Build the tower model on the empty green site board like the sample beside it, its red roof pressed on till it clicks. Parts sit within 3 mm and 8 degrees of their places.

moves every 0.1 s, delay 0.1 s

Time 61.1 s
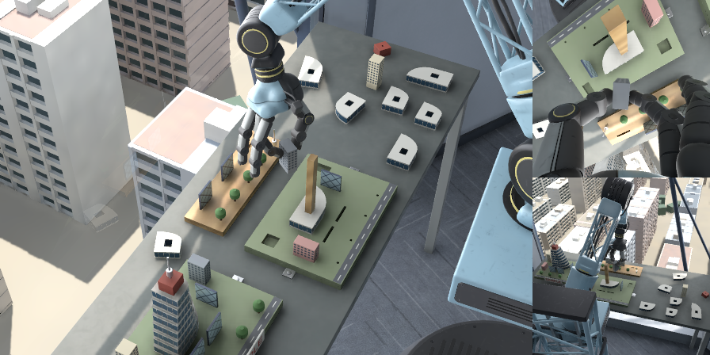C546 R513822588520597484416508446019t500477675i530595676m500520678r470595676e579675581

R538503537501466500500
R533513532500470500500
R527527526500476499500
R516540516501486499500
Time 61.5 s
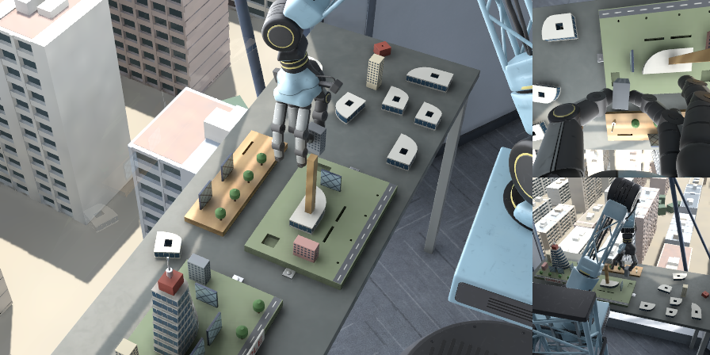C546 R528826603524597494448508415019t500477675i530595676m500520678r470595676e587674586

R507545507501494500500
R501536501501498500500
R500521500
R500508499
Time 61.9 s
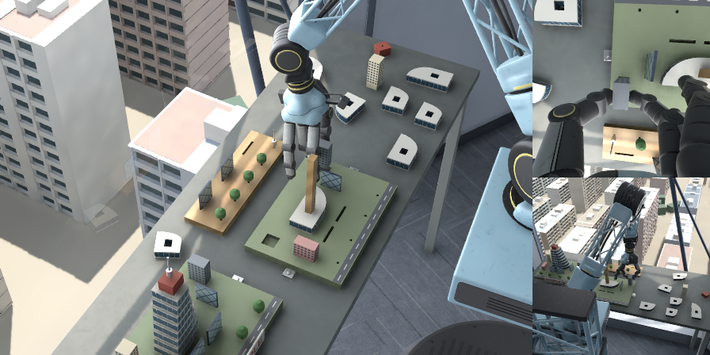C546 R531842606525597497456509410019t500477675i530595676m500520678r470595676e582682593

hold
hold
hold
hold
R500500501499501501500
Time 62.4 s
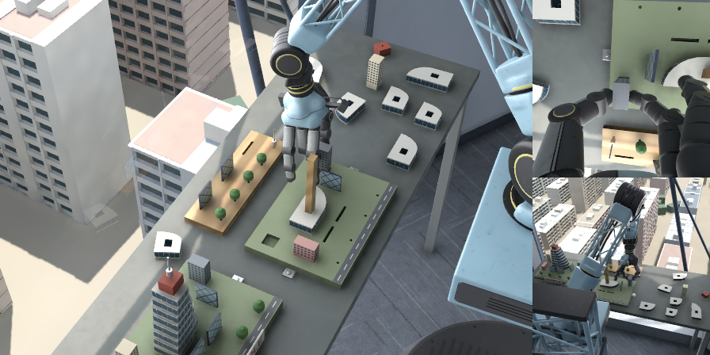C546 R531843606525597498456509411019t500477675i530595676m500520678r470595676e581683594

R501500501498501501500
R502501501497501501500
R501503500
R500505500
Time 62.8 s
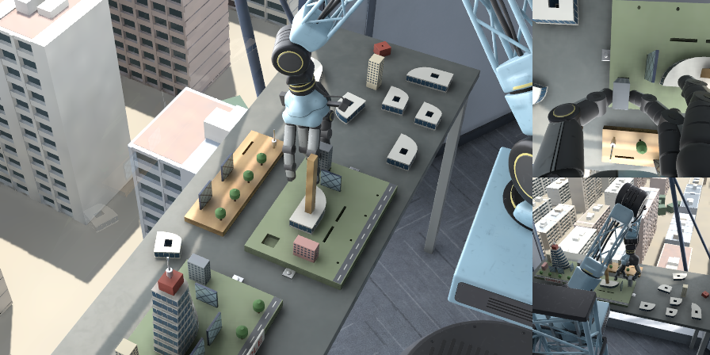C546 R531843606524597495455506411019t500477675i530595676m500520678r470595676e582683595

R500505500
R500504500
hold
hold
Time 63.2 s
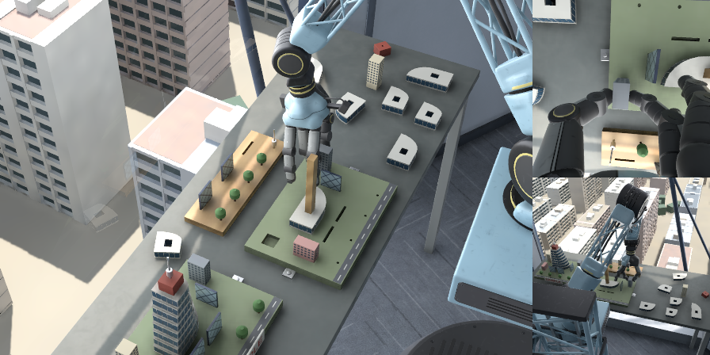C546 R531845606524597494455506411019t500477675i530595676m500520678r470595676e582685596

hold
R500502500
R500504499t500505498m500491497
R500504499t500502499m500497499
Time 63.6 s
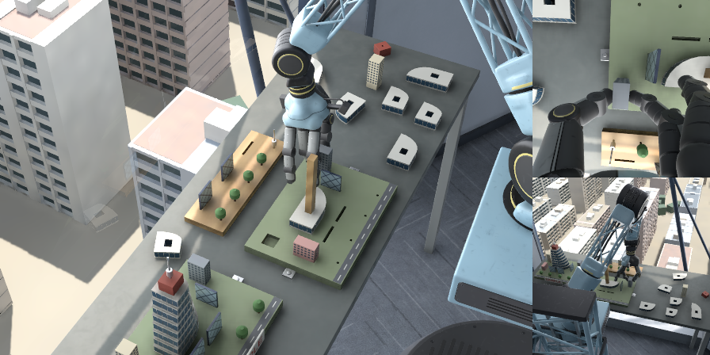C546 R531846606524597494455506411019t500477675i530595676m500520678r470595676e581685597

R500503500t500499500m500501500
R500502500
Rt500499500m500501500
Rt500499500
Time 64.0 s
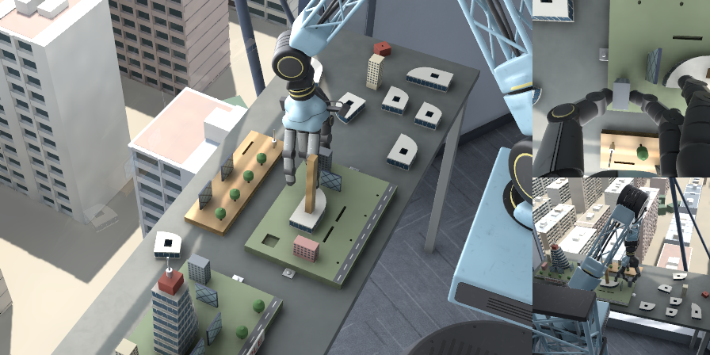C546 R531847606524597494455506411022t500476676i530595676m500522678r470595676e581686597

Rt500497500m500503500
Rt500493500i500510495m500506500r500510495
Ri500517491r500517491
Rt500496500i500517490r500517490
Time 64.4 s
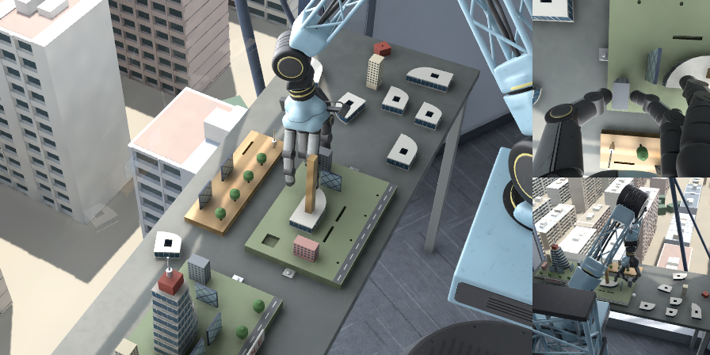C546 R531847606524597494455506411031t500472676i530600674m500526678r470600674e580686597

R500499500i500516489r500516489
R500495500i500514489r500513490
R501488501i500511492r500510493
R502476503i500507495r500506495
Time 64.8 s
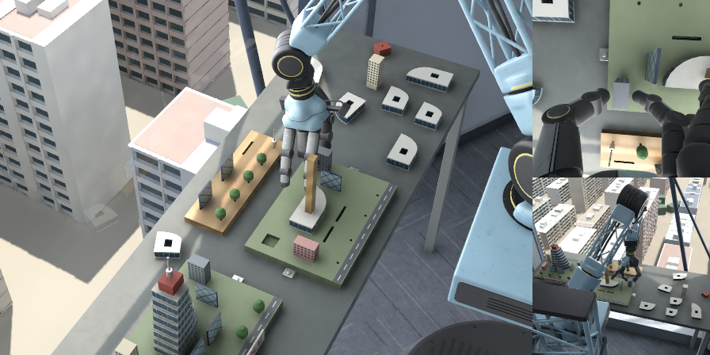C546 R531846606524597494455506411035t500469676i530620661m500528678r470619661e581685597

R504468507r500503497
R509472518500501501500
R516483531500502503500t500499500m500502499r500503497
R522493543499501504500t500496500i500501499m500504499r500503497e530498514
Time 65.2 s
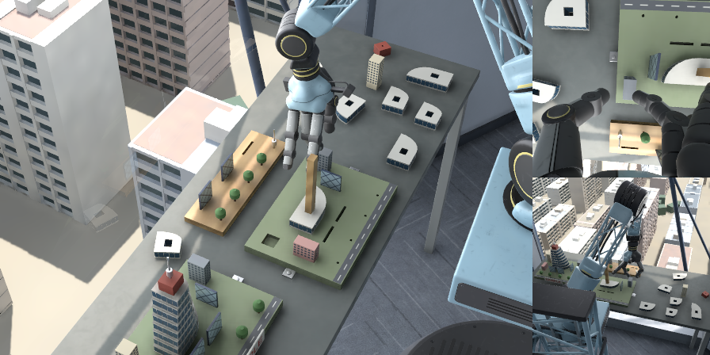C546 R534835611523597495454506411035t500469676i530624658m500528678r470620661e587679594

R525497548500501505500m500504500r500503497e531502518
R525500549500502505500
R525501549501502505500i500502498r500506495
R525501550501501505500r500507494
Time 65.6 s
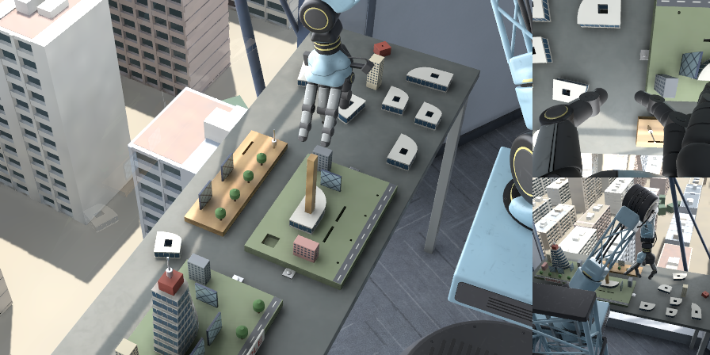C546 R543834630516599493452502412043t500466676i530623659m500532678r470618663e600679600

R526500550501501505500r500505496
R526499550501501505500r500503497
R525500549501501504500
R525500549501501504500
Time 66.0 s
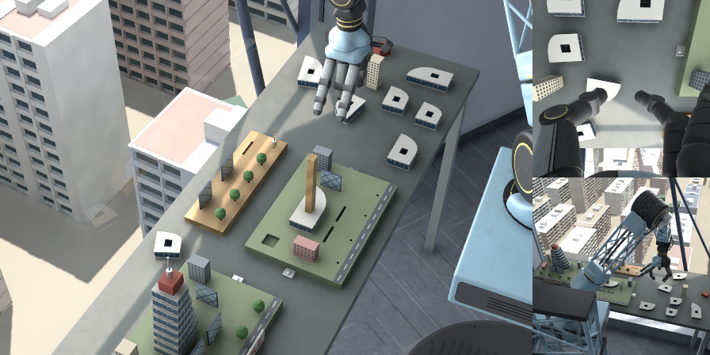C546 R553834651509599494451499413043t500466676i530623659m500532678r470624658e611682606

R525500549501502505500
R526500549501502505500
R525500549501501505500e529517517
R523501547501501505500
